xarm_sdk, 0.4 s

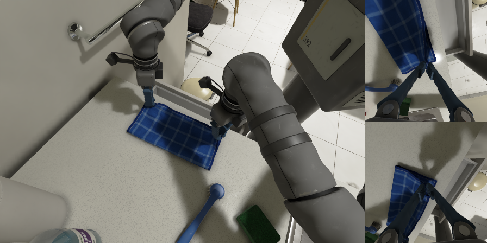R 608 2 962, 4 4 -100, -8 -100 -5, 2. L 402 152 964, 0 0 -100, -89 -45 0, 2. Camera 578 392 1471, -12 -50 -86, -99 14 5
right.set_servo_cartesian([608.3, 2.0, 961.7, -177.3, -2.3, -4.9])
right.set_gripper_position(12)
left.set_servo_cartesian([402.3, 152.3, 963.5, -179.9, 0.2, -63.4])
left.set_gripper_position(15)

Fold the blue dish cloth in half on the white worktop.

right.set_servo_cartesian([604.6, -6.7, 920.3, -180.1, 0.4, -0.4])
right.set_gripper_position(109)
left.set_servo_cartesian([397.8, 143.7, 922.2, -180.0, 0.3, -66.0])
left.set_gripper_position(111)
